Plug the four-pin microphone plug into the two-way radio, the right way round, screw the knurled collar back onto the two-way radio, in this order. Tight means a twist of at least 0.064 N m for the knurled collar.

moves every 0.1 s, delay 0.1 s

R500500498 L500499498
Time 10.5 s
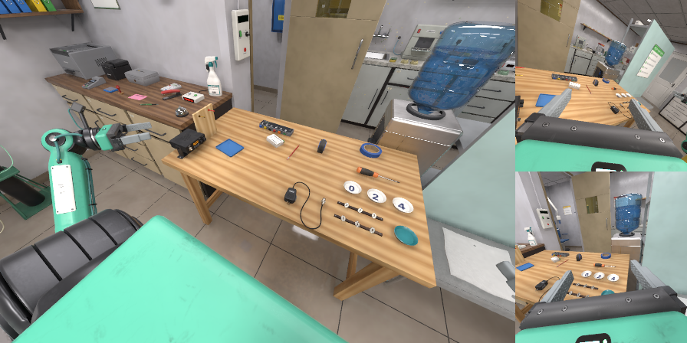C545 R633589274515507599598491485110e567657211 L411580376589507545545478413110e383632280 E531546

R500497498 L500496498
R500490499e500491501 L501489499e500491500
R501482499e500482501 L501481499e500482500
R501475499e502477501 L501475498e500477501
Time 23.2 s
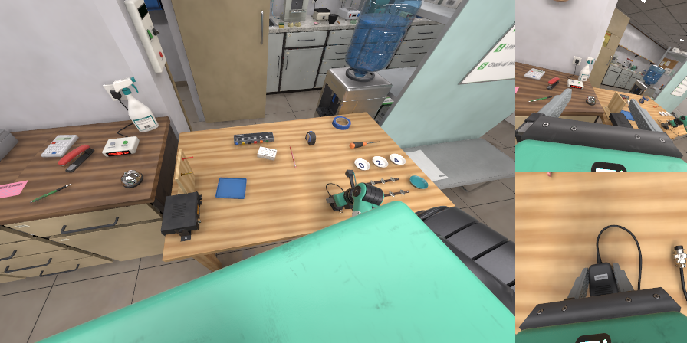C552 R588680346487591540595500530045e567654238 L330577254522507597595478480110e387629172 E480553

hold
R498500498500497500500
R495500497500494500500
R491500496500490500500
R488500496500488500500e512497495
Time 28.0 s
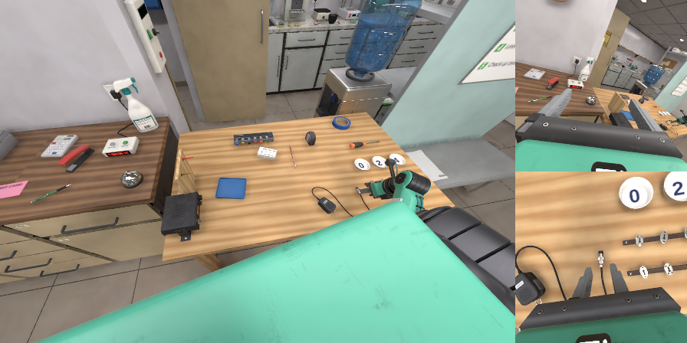C552 R623670352491591541598500521032e588651251 L330578254522507597595478480110e387629172 E480553

R500509499500505500500
R500514499500506500500
R500516499500506500500
R500516499500506500500e491503496
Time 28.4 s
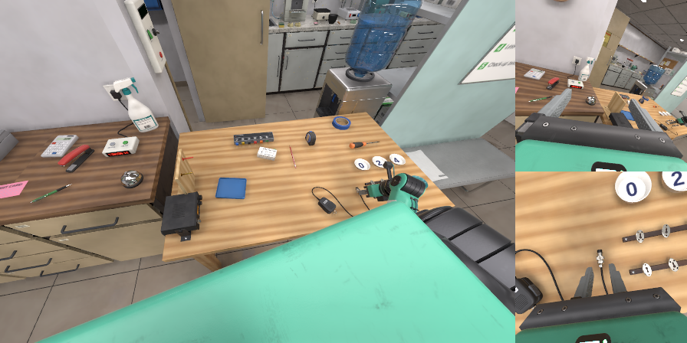C552 R623674352494591542599500514030e585652250 L330578254522507597595478480110e387629172 E480553

R500516499500505500500e493502496
R500512499500503499500
R501508499
R501504499
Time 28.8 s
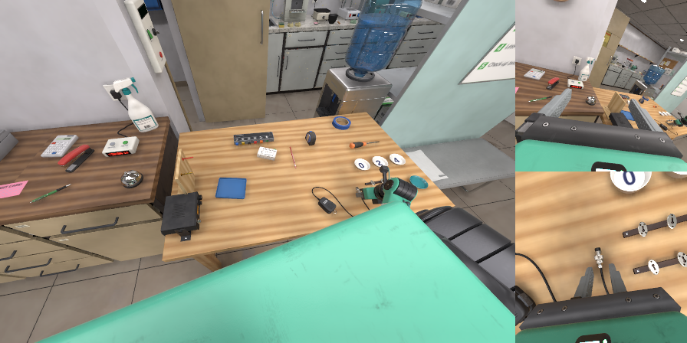C552 R623680352497591542600499508030e581653249 L330577254522507597595478480110e387629172 E480553

hold
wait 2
R501501499
R501502499
R501503500
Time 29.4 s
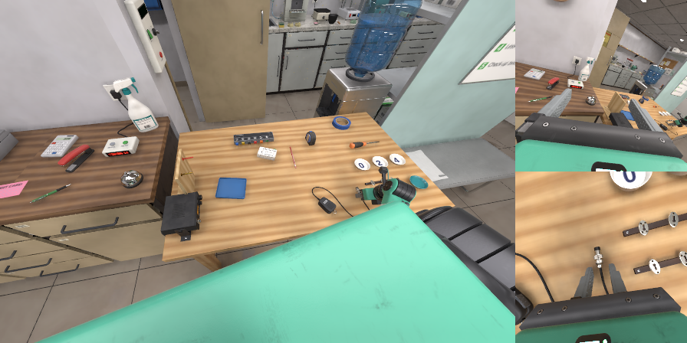C552 R623681351497591542600499508030e581653249 L330577254522507597595478480110e387629172 E480553

R500503500
R501500500
hold
R501500500
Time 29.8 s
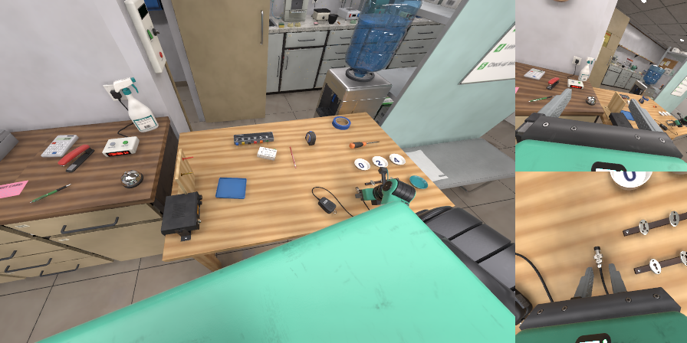C552 R623681351497591542600499508030e581653249 L330578254522507597595478480110e387629172 E480553

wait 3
R500499500
R500499500500500501470
hold
hold
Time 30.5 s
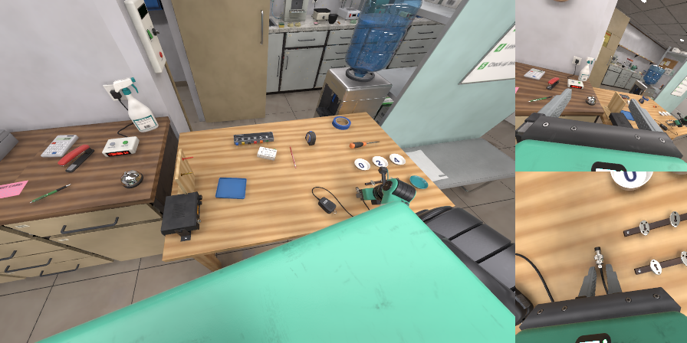C552 R623681352497591542600500508009e581653249 L330577254522507597595478480110e387629172 E480553

hold
hold
hold
R500493503500498500500
R498485509500496500500
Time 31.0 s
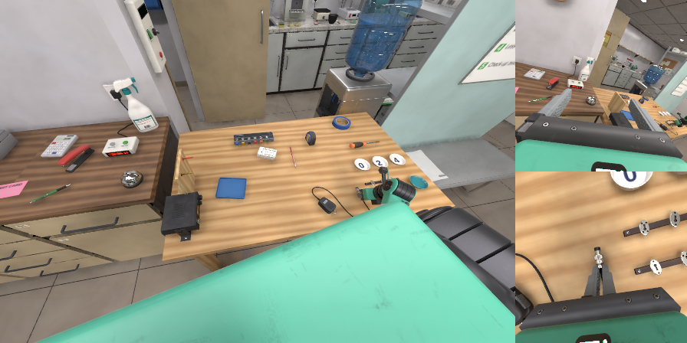C552 R623681352496591542600500508006e581653249 L330577254522507597595478480110e387629172 E480553

R497478514500494500500
R496474517500492500500
R492469521500489501500
R487466524500487501500
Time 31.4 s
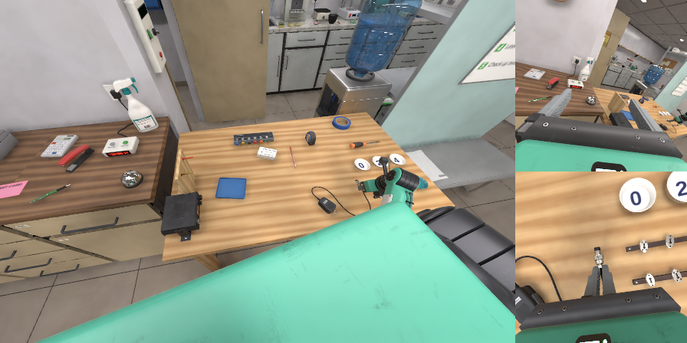C552 R621671358493591541598500518006e585652255 L330577254522507597595478480110e387629172 E480553

R482466526499486501500e521491531
R477468526499485502500e520490533
R472471526498483503500
R467474525498482504500
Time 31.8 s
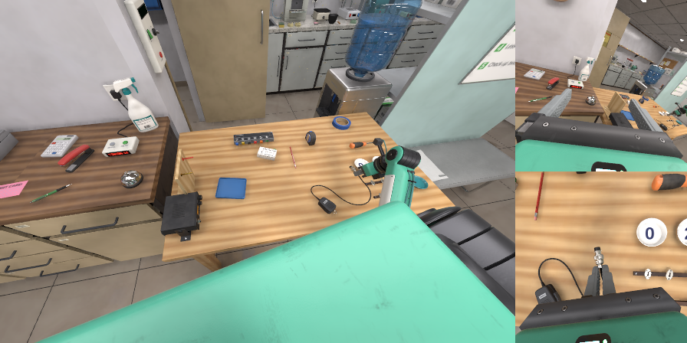C552 R612657369482591537592502539006e594648267 L330577254522507597595478480110e387629172 E480553

R463477524498482504500
R460480523498482505500e511487533
R458481522497482505500e525480528
R459483518496482505500e533474525
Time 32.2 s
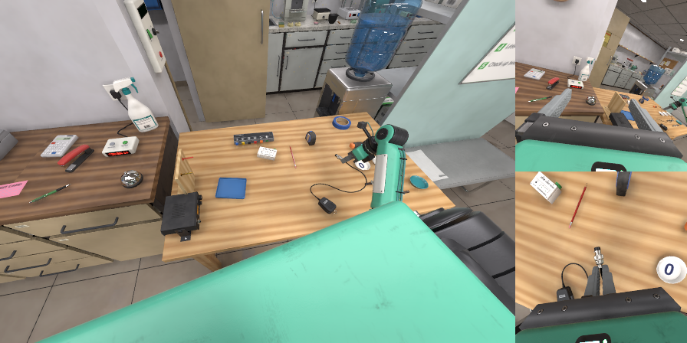C552 R596648379469591527578509562006e598644282 L330577254522507597595478480110e387629172 E480553

R458485512495482505500e533471524
R456488505494483506500e529472522
R454490497493485506500e525473520
R452493490491485506500e522473520
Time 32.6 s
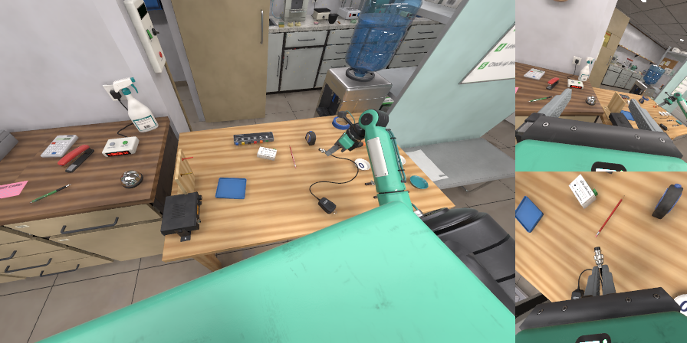C552 R578643384458590510560519578006e611632292 L330577254522507597595478480110e387629172 E480553

R451496482489486506500e517475519
R451498477488487507500e512478519
R450499473487487507500e507480520
R450499472487487506500e498486522
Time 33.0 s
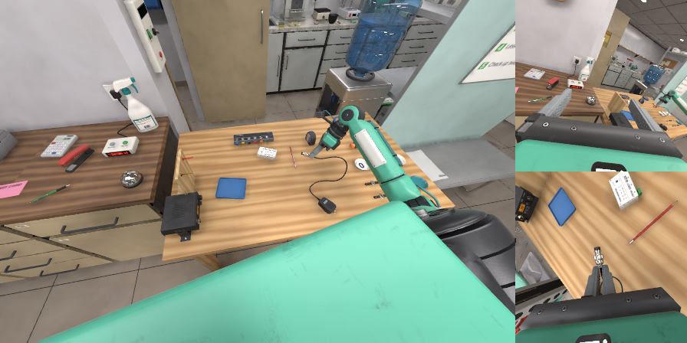C552 R557642376452587486541536584006e618622301 L330577254522507597595478480110e387629172 E480553

R450498473487487506500e492489523
R450499473486487506500e488491525
R452499473486488505500e484494524
R452499471487488505500e481494524
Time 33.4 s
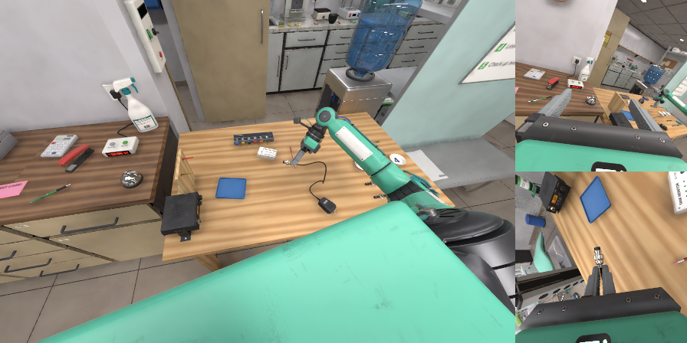C552 R536641366451578461522555581006e616616310 L330577254522507597595478480110e387629172 E480553

R453500470487489505500e478498521
R454502470486490504500e474502519
R455503469486492502500e473504518
R456503468487493501500e474502517
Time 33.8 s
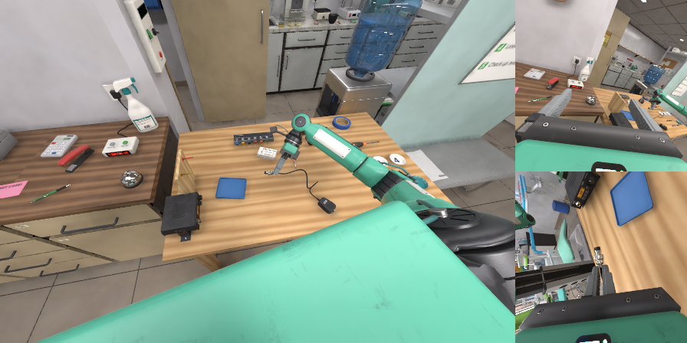C552 R517642354455565439506571571006e607615319 L330578254522507597595478480110e387629172 E480553

R457505467487494501500e471507512
R458505466486494500500e469508511
R459506466486495500500e468509510
R459505467486495500500e465512506
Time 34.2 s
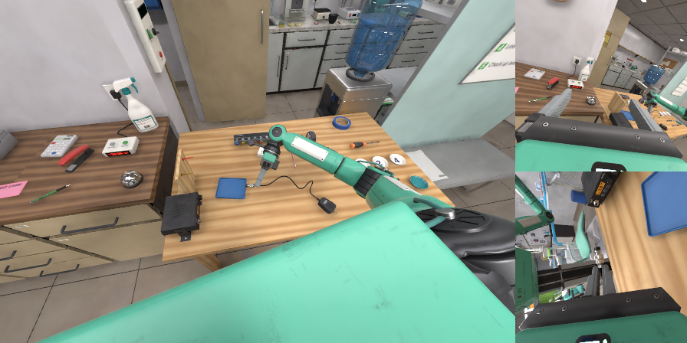C552 R498645340462551423500583555006e596618325 L330577254522507597595478480110e387629172 E480553

R459505467486495500500e463511505
R460505468487495499500e462508506
R461507469486495499500e461509503
R463510471486496499500e461507503
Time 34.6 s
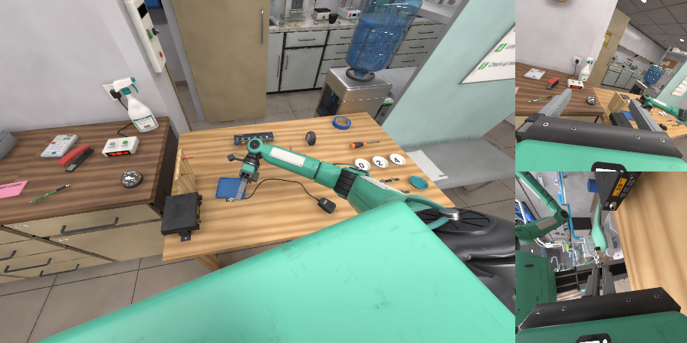C552 R481647326469535412498593537006e581622328 L330577254522507597595478480110e387629172 E480553

R466513475486497499500e460508499
R470514480486497499500e460511494
R476515484487498499500
R481515488489499499500
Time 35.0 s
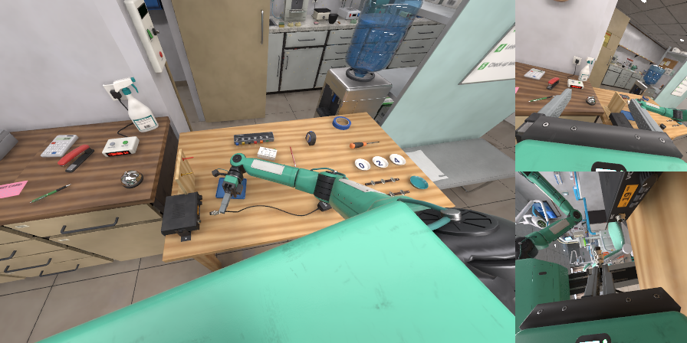C552 R466653317474515405498599516006e564626327 L331578254522507597595478480110e387629172 E480553

R486514493491500499500
R491512497493500499500
R496507499496500499500
hold
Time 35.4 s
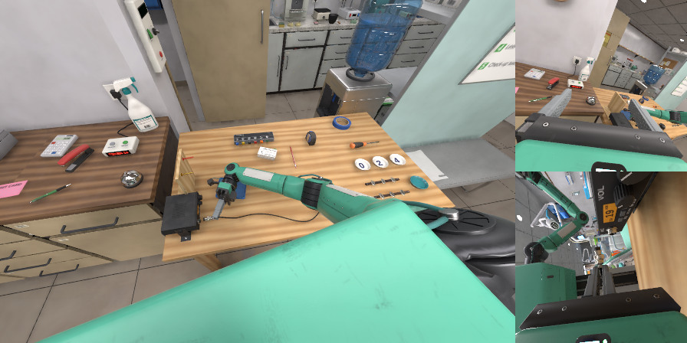C552 R461659314475504403500600504006e553630323 L331577254522507597595478480110e388629172 E480553

R501499499
hold
hold
hold
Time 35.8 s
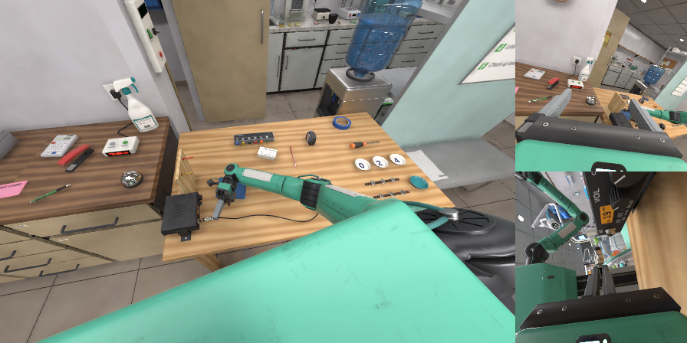C552 R460659314475503403500600504006e552630323 L331577254522507597595478480110e387629172 E480553

R500502500
R499505501
R498508501
R497510501
R497510501
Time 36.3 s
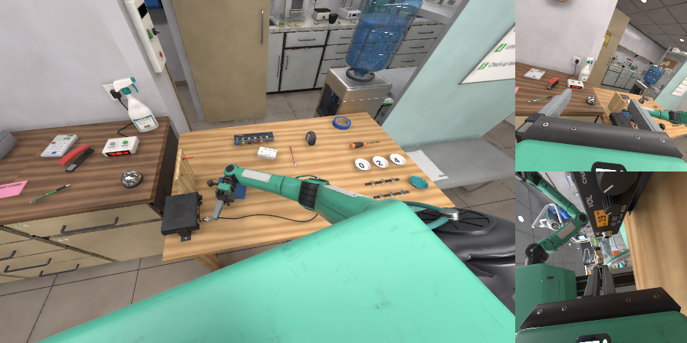C552 R460662315474503403500600503006e550630323 L331577254522507597595478480110e387629172 E480553

R497509502
R498508502
R498506501
R499503500
